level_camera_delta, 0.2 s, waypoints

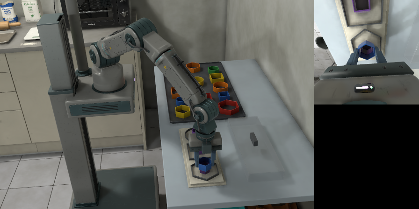R 120 896 1035, -1 100 0, 100 1 4, 45. Base. Camera 949, -3 52 85, 100 6 0

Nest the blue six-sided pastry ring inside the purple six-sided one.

R500514500500500500497 B500500500
